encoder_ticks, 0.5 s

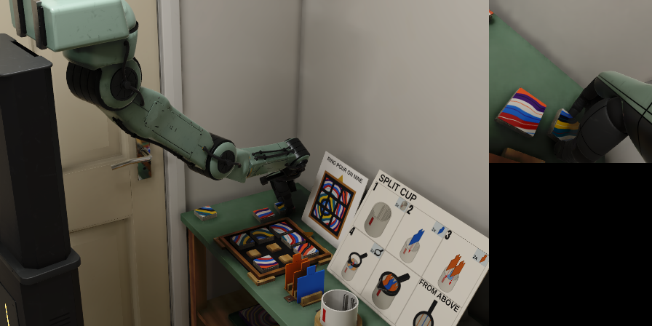R joints -11 41 36 33 -53 -79, 756 229 821, 20 -6 -98, 32 95 0, 29, tips 19 22 149, 20 89 150, 8 53 89, -13 48 79. Torso joints 723. Camera -564 -1308 1962, 54 71 -44, 80 -60 1
1920,2519,2462,2428,1441,1151,29,19,22,149,20,89,150,8,53,89,-13,48,79,723

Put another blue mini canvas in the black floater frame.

1919,2496,2529,2408,1408,1190,13,20,33,147,21,78,148,8,53,82,-13,48,73,723
